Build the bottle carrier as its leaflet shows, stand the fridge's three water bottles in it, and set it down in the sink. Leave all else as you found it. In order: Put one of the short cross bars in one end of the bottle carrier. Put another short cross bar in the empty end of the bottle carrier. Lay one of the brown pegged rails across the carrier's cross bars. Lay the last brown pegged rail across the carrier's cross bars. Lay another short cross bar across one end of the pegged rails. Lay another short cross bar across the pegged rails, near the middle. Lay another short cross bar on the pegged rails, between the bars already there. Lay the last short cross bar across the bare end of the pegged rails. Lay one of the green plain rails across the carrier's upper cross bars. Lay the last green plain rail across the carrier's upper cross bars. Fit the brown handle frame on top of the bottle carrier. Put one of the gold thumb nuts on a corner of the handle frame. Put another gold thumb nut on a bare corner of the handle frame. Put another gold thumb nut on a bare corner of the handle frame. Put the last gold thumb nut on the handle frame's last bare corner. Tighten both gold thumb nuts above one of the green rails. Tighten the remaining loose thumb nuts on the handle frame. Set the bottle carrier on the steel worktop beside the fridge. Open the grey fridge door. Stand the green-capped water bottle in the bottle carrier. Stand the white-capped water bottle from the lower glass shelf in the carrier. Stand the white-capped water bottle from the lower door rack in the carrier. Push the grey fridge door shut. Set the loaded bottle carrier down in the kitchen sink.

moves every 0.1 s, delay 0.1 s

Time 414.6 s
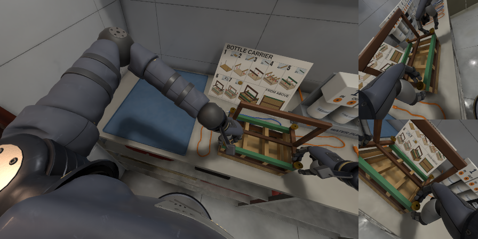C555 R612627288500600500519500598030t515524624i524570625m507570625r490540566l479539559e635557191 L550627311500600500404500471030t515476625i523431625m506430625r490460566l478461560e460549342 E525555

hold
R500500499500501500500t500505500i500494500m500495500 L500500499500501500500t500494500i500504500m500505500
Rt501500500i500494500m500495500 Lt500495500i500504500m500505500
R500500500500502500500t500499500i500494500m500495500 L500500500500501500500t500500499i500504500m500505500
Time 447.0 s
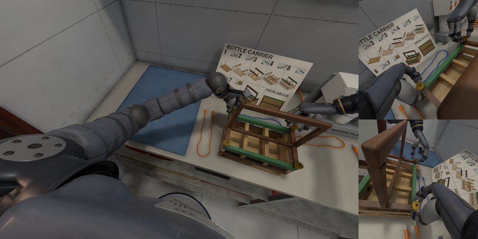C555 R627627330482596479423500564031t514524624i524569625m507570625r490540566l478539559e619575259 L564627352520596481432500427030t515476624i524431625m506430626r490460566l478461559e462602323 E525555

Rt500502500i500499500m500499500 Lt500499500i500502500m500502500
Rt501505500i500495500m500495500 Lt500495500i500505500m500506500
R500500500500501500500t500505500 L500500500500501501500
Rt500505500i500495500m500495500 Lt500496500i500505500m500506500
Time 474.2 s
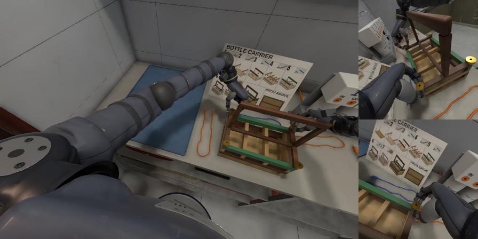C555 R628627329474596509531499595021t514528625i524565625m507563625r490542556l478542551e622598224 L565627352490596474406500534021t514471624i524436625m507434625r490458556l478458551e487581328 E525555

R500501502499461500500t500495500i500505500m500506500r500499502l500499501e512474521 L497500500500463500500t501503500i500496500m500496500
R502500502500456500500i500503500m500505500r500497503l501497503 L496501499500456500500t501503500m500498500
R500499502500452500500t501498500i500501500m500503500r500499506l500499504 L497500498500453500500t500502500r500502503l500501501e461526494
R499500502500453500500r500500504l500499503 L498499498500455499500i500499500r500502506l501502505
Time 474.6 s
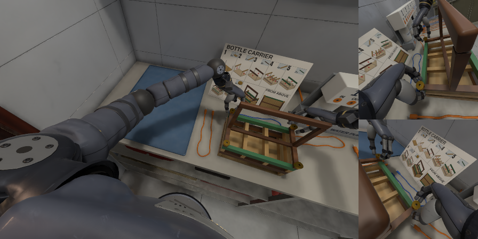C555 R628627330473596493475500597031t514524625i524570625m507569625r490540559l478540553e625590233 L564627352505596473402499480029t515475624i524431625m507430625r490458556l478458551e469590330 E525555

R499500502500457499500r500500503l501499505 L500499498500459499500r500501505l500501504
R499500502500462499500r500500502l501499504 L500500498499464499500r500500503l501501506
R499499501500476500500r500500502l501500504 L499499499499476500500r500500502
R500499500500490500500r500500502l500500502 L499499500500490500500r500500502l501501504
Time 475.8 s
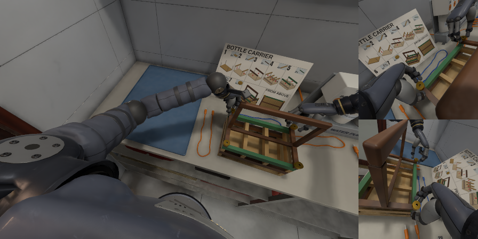C555 R628627330483596479423500563031t515524625i523569625m507570625r490540566l479539559e618578260 L564627352520596481431500428030t515475624i524431625m507430625r490460566l479461559e461599326 E525555

hold
R500500500
hold
Rt500506500i500495500m500495500 Lt500495500i500505500m500505500
R500500500500501500500 L500499500
Rt500506500i500495500m500495500 L500499501500501500500t500495500i500505500m500505500
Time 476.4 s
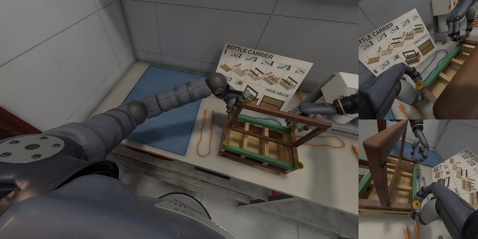C555 R628627330483596479423500564029t515525625i524568626m507568625r490540566l479539559e618578260 L564627352520596481431500428028t515474624i524432625m507432625r490460566l479461559e461599325 E525555

R500500500500501500500t500505500i500495500m500495500 Lt500495500i500505500m500501500
R500499500500501500500t500502499i500498500m500499500 L500500500500501500500t500501500i499506500
R500500500500502500500t500507498i500497499m500498499r500500499l500500499 L500500500500501500500t500496499i499502499m500503499
R500500500500506500500t501511496i499496498m499496498r500500497l501500497 L500500500500505500500t501491497i499503498m499505498r500500498l500500498
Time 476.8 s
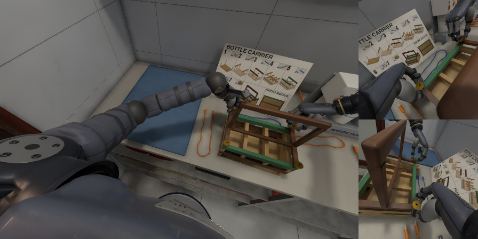C555 R628627330483596479424500565021t515529625i524564626m507564626r490540566l479539559e618578260 L564627352520596481430500429021t515471625i524436626m507434626r490460566l479461559e461599326 E525555

R501499499500513500500t501512497i499495498m499495498 L500500500500513500500t500493498i499502499m499504499r500500497l501500497
R501500498500523500500t501513497i499494499m500494498r500500497l501501497 L501500501500524500500t500493498i499503499r500500497
R502500498500536500500t501512497m500494498r500500497l501500497 L502500502500536500500t500493498i499504499r500500497l501499497
R502500497500545500500l500500498e515521441 L503500502500543500500t500492498i500505499m500504499r500500497
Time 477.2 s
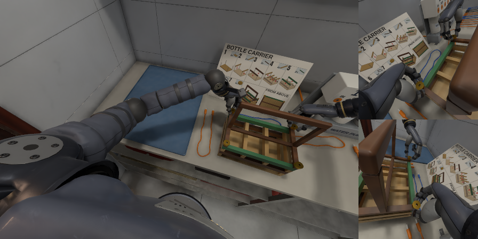C555 R628627330479596483437501578019t515530624i524564625m506564625r491540563l479539556e621584251 L564627352515596477418500443019t516470624i524436626m506436625r490460563l479461557e461597327 E525555

R501500497501548500500i499494498r500500497l500500498 L503499502500546500500t500491498r500500497l500500498
R500500497501546501500 L503499501500545500500t499489497i499506498m500504498r500500497l500500498
R500500497501541501500r499501497l500501498e497518468 L502500500500540499500l500500498
R499499498500535501500e487526483 L502500500500534500500t499488497i499507498r500499498l500499498
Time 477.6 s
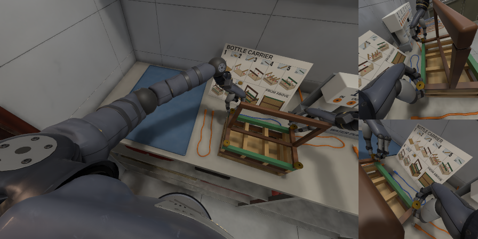C555 R628627329473596500499500600019t515531624i524564626m506564625r491540559l479539554e626591229 L565627353498596472400499504018t516470624i524436625m506437625r490460559l479460554e474588330 E525555

R499499499500530500500e482528493 L501499500500529500500l500499498
R500499499500519500500t503511497r500501499l500501499 L501499500501518500500t500491498i500506499r500499498
Lt500492498i499505499m501503500r499499499l500499499
L499500500r499499499
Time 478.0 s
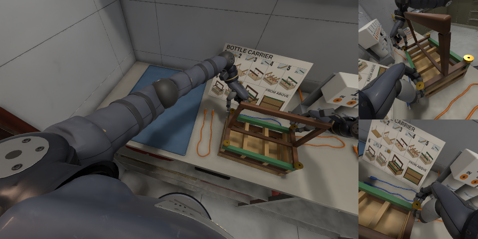C555 R627627329475596511540500592019t514530624i524563625m506564625r490541557l479541552e620600223 L565627352488596475410500543018t515470624i524436625m506437625r490459557l479459552e490577328 E525555

Rr500501499l500501499 Lr499498499
hold
R500499500t501508498i499496499m500496498 Lt500494499i500504499m500502499r500499500
R500499501500498500500t500502500i500499500m500499500l500499500 L498500499500498500500t500498500i500501500m500501500r500501500
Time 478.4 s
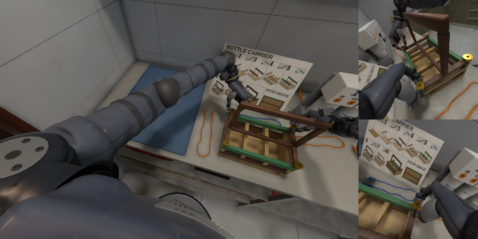C555 R628627329475596511540500592019t515530624i524563625m506564625r490542556l478542551e620600224 L565627352488596475410500543019t515470624i524436626m507437626r490457556l478458551e490577328 E525555

R500499502500496500500t500499500i500501500m500501500r500499501l500499501 L498500498500496500500t500501500i500499500m500499500
R500499501500491500500t500498500i500502500m500503500 L498500499499491500500t500502500i500497500m500498500r500501500
R500500501500483500500t500498500i500504500m500504500 L498500499499483500500t500503500i500496500m500496500
R500500501500471500500t500497499i500505500m500505500 L498500500500471500500t501504500i500495500m500495500r500500501
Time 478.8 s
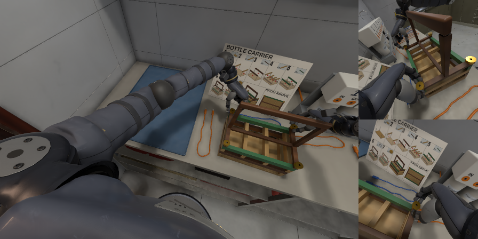C555 R628627329474596509531500595024t515527625i524565626m506566625r490541557l478541552e621600225 L565627352490596474406500534023t514472625i524434626m507434626r490458556l478458551e487580329 E525555

R500500502500461500500t500496499i500504500m500503500r500499504l501498502 L497500500501462500500r500501502l500500503
R499500503500454500500t500498500l501498503 L497500500500456500500i500499500r500501506l500501504
R499500503500451500500t500499500l501499505 L498500498499454499500r500501505l501502506e464527492
R499500502500454500500r500501504 L499500498500456499500e477527487
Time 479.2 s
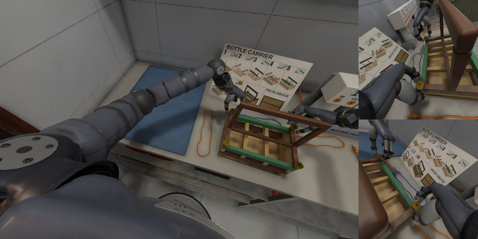C555 R628627330473596492473500596031t515524624i524569626m506570625r490540560l479539554e622594235 L564627352505596473402499478030t515476625i524430626m507430626r490459560l478459554e468590330 E525555

R500500502500459499500r500500504l501499503 L499499498500460499500r500500502l500500502
R499500501500464499500r500500504l500500502 L499498499500465500500r500500502l500500502
R499500500500476500500l500500502 L499499499500477500500r500500502
L500500500r500500502
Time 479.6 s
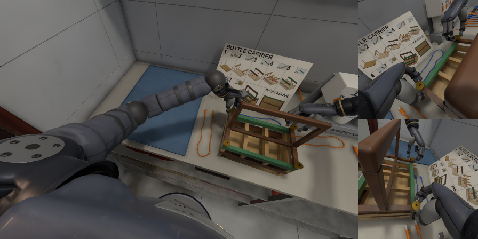C555 R627627330482596479425500567031t515524624i524570626m506570625r490540565l479539558e618582257 L564627352519596480428500431031t515476625i524430626m507430626r490460564l478460558e461600325 E525555

R501501499 Lr500500502
L501500499500500500500l501501501
hold
L500500500
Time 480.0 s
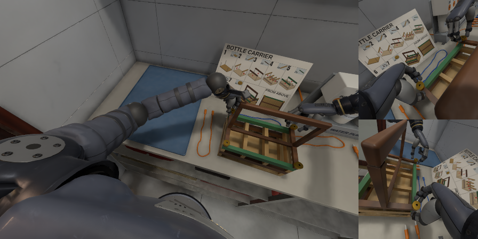C555 R627627330482596479423500564031t515524624i524570626m506570625r490540566l479539559e616579261 L564627352520596481431500428031t515476625i524430626m507430626r490460566l479461560e461601325 E525555

Rt500503500i500496500m500496500 Lt500495500i500505500m500505500
Rt500505500i500494500m500495500 Lt500494500i500507500m500506500
R501499500501501499500i500494500m500495500 L500500500500501500500t500494499i500507499m500507499
Rt500504500i500494500m500495500 Lt500495499i500502499m500502499
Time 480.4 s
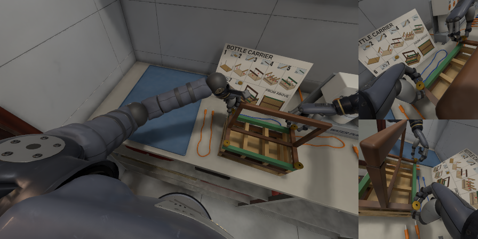C555 R628627330482596479423500564023t515527624i524565626m506566625r490540566l479539559e616579261 L564627352520596481430500428022t515471625i524435626m507434626r490460566l479461560e462601324 E525555

R500500500500501500500t500504500i499498500m500495500 L499500500500501500500t500498499i499503499m500502499
R500500500t500499500m500495500 L499500500500502500500t500494498i499504499m499504498r500500499l500500499
R500500500500502500500t500502499i499495499m500499499 L499500500500503500500t501491498i499507499m499507498r500500497l500500497
R501500499500509500500t501507498i499493498m500498498r500500499l500500499 L500500501500509501500t501489497i499508498l501500497
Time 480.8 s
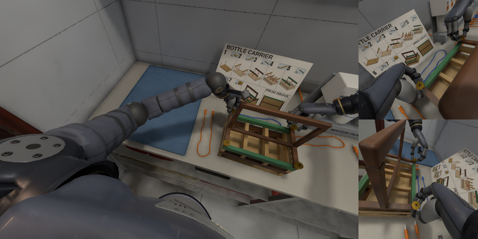C555 R628627330482596479424500565020t515528625i524564626m506562626r490540566l479539559e617580261 L564627352519596480429500430019t515470624i524436625m506435625r490460565l479461559e462600325 E525555

R501500497500518500500t501510498m500498498r500500497l501500497 L500499501500517501500r500500497
R501500497500531500500m500497499 L501500501500529500500t499490497r500500497l501499497
R501500497500542500500t502510498i499493498m500496499r500500497l501501497 L501500502499540500500
R501500496501548500500t502511497i499492497m499495498r500500497 L502500502499546500500r500500497l500500498
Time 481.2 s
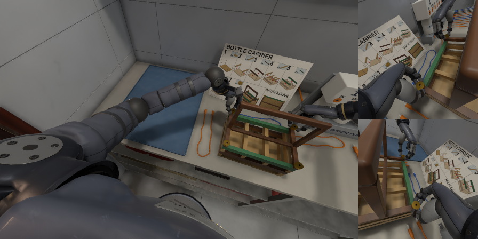C555 R628627330477596486450501587018t514530624i524563626m507562625r490540563l479539557e620587250 L565627352512596475410499456018t516470624i524437625m506436625r490460561l479460555e462597327 E525555

R500500496501549500500i499492498l500500498 L502500502500548500500i499506498r500499497l500500498
R499500497501545501500t503510497r500500497l500500498 L501499501500544499500
R499500498501538501500m500495498l500500498 L501499501500537499500
R499500498501533500500i498491497r500501497l500501498 L501500501500532500500r500499498l500499498
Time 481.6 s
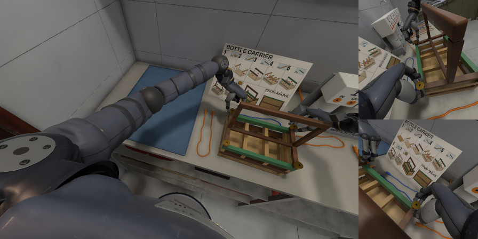C555 R628627329473596504514500599017t514530624i525563626m506562625r491540560l479540554e622597229 L565627353494596473402500519018t516470624i524437625m506436626r490459558l479460553e477587330 E525555

R498499499500523500500t503509498l500501498 L500499501500522500500
R499499500500511500500r499501498 L500499501500510500500
Ri499492498l500501499 Lt498490497r499499499l500499499
R499499500500500500500t503507498i499494498m500498499r499501499
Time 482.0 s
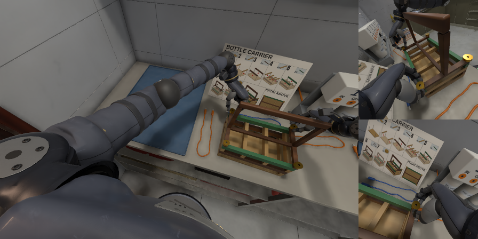C555 R628627329475596512541499591017t514530624i524562626m506561625r490541557l479541552e621599224 L565627353488596475410500543018t516470624i524437625m506436626r490458557l478459551e491578328 E525555

Lt498491498
R499500500500499500500t501503499i499497499m500499499 L499499499t500496499i499503499m500502499
R499500501500497500500t500499500i499500500m500499500r500499500 L498499498500497500500t501500500i500499500m500499500r501501500l500501500
R499499502500492500500t500498500i500502500m500501500 L498500499500492500500t501501500i500498500m500498500
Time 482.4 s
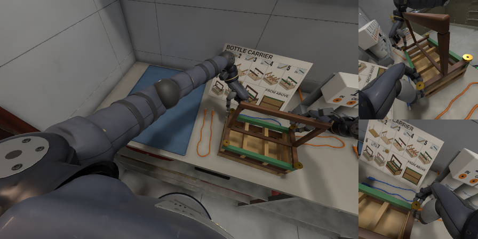C555 R628627329475596511539499592019t514529624i524563626m506562625r490542556l478541551e621599223 L565627352488596475410500543019t515470624i524437625m506436626r490458556l478458551e491578328 E525555

R500499501500487500500t500497500i500503500m500503500 L498500500500487500500t501503500i500497500m500497500
R499500502500476500500t500497500i500504500m500505500e509486509 L498500500500477500500t500504500i500496500m500497500
R500501502499464500500t501496500i500506500m500506500r500500503l501498502e513475518 L498500500500465500500i500496500m500497500
R502499502500457500500t501498500r500499504l501498503 L497500500500457500500r500501502l501500501
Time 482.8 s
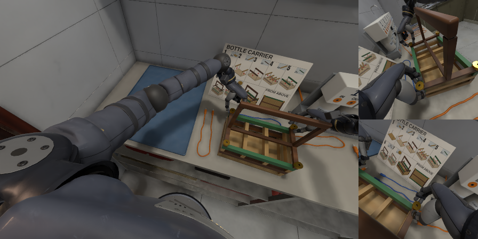C555 R627627330473596504513500599026t514525624i524567626m506565625r490541557l478541551e623596226 L565627352495596473402499517027t516474624i524433625m506432626r491459556l478459551e481584329 E525555

R501499502500453500500i500502499r500501505l500499505 L497500499500454500500t500501500r500501506l501501505
R498500503500452500500m500501501r500500505l500499504 L498500498500455500500
R498499503500456500500r500500504 L499499497500459499500t499501500
R499500502500461500500m500501500r500499503l500500502 L500499498500462499500r499500502l500500502
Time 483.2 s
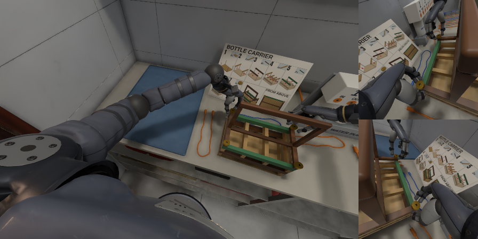C555 R628627330476596486449500586031t514524624i524570625m506569625r490541563l478539557e623587243 L564627352512596476411499454029t516475624i524431625m506430626r491460562l479460555e463595328 E525555

R500500500500471499500r500500502l501500502 L500499499500471499500r499500502
R500500499500485499500 L500499500500486500500l500500502
Rr500500501l501500501 Lr500500502
R501501499500500500500l500500501 Lr500500502l500500502
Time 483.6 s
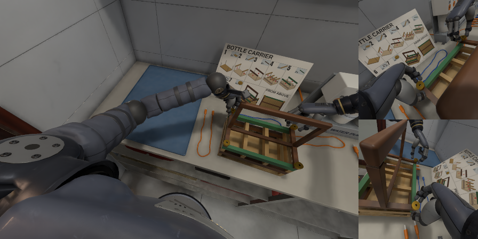C555 R628627330483596479423500563031t514524624i524570625m506570625r490540566l479539559e618578260 L564627352520596481430500428030t515475624i524431625m506430626r490460564l478460558e461599325 E525555

L500500499500500500500r500500502
R500500500
hold
Rt501504500i500497500m500496500 Lt500496500i500505500m500506499
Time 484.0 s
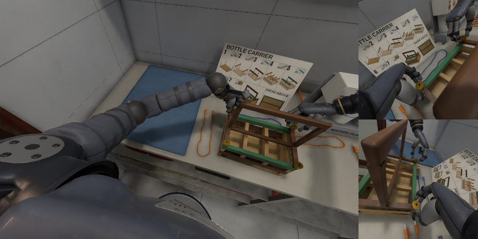C555 R628627330483596479423500564031t514524624i524570625m506570625r490540566l479539559e617578261 L564627352520596481431500428030t515475624i524431625m506430626r490460566l478460559e461599326 E525555

R500500500500501500500 L500500500499501500500
Ri500496500m500496500 Lt500496500i500505500m500506500
R500500500500501500500t500503500i500497500m500496500 L500500500500501500500t500496500i499500500m501500500
R499500500500501500500i500497500m500496500 L500500499500501500500t500496500
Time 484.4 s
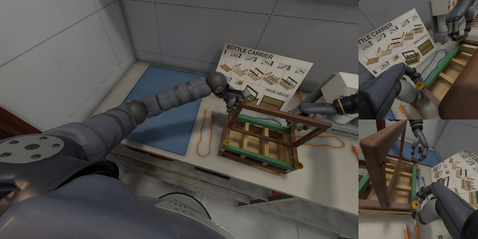C555 R628627330483596479423500564024t515527624i524566625m506565625r490540566l479539559e617578260 L564627352520596480430500429021t515471624i524435626m506436626r490460566l478460559e461599326 E525555

R499500500500502500500t500500501i500496500m500496500 L500500499500501500500t500499499i500502499m500502499
R500500499500506500500t500498500m501500500 L500500500500506500500t501496499i500506499m500506499r500500499l501500499
R501500499500514500500i500496500 L501500501500514500500t501492498i499508499m499508498r500500497l501500497
R501500497500525500500t501506499i499500500m500498499 L501500501500525500500t501491498
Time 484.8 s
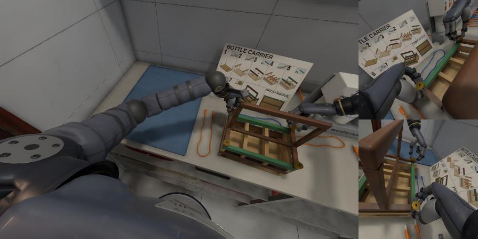C555 R628627330481596480428500569022t515526624i524563625m506563625r490540566l479539559e618580258 L564627352518596479425500434019t515470624i524436625m506436625r490460565l479460559e461599326 E525555

R501500496500537500500t501510498i499498499m499495498r500500498l500501498 L501500500500536500500t500490497i499506498m500505498r500500497l501500497
R502500496500545500500t501513497i499496498m499494498r500500497l501500497e515521440 L502500500500543500500r500500497
R501500496501548500500t501510498i499494498r500500497l501501497 L502500501500546500500l500500498
R499499497501546500500r500500497l501501497e506512453 L502500500500545499500r500500497l500500498
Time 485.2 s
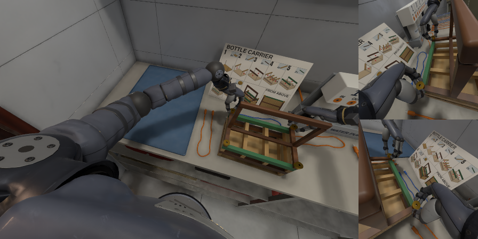C555 R628627329474596492475501597018t515530624i524564625m506562625r490540564l479539557e624589239 L565627352505596473402499481018t516470624i524436625m506437625r490460561l479460555e465592329 E525555

R499499497501540501500r500500497e496518470 L502500500500539499500
R499499498501535500500m500494498r500500497l500500498e489523482 L501500500500534500500r500499497l500499498
R499499498500530500500r500500497l500500498 L501500499500528500500
R500499499500517500500 L500500499501516500500
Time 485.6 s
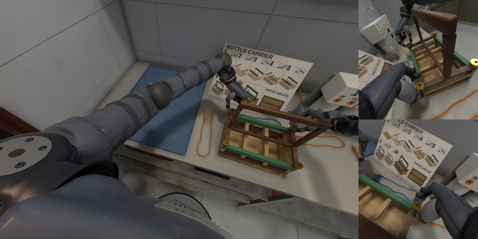C555 R627627329474596509531500595018t514530624i524564625m506562625r490540560l479540554e623596224 L565627352490596473406500535018t516470624i524436625m506438625r490459558l479460553e484582329 E525555

R500499500500506500500r500501497l500501498 Lt499490498m500504499r500499499l500499499
hold
R499499500 L499500500500500500500
Rr500501499l500501499 L499500500r500499499
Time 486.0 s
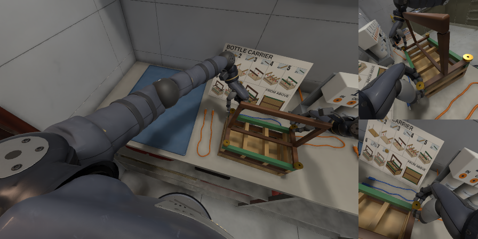C555 R627627329475596511541500591018t514530624i524563625m506562625r490541557l478541552e622598223 L565627352488596475410500543018t515470624i524437625m506437625r490458557l478459551e490577328 E525555

hold
Rt501506499i499496499m500497499 Lt500494498i500503499m500503499
R500499501500498500500t500501500i500499500m500499500l500499500 L499500499500498500500t500498500i500501500m500501500
R500499502500495500500t500499500i500501500m500501500r500499500l500499501 L498500498500495500500t500501500i500499500m500499500r500501501
R500500501500490500500t500498500i500503500m500503500 L498500499500490500500t500502500i500498500m500497500
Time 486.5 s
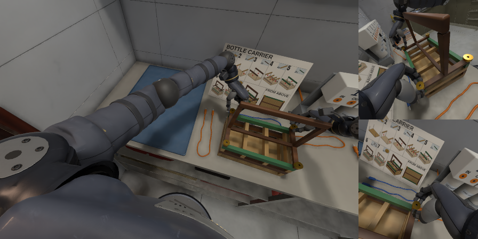C555 R627627329475596511539500592019t514529625i524564625m506562625r490542557l478542551e622598223 L565627352488596475409500542019t515471624i524436625m506437625r490458556l478459551e490578328 E525555

R499500501500482500500t500498500i500504500m500504500 L498500500500482500500t500503500i500496500m500496500
R500501502500470500500t500497500i500504500m500505500e511479512 L498500500500471500500t500504500i500496500m500496500
R501500502500460500500m500504500r500500501 L498500500500461500500m500496500r500500501l500500501
R502500501500454500500 L497501500500456500500t501502500r500500502
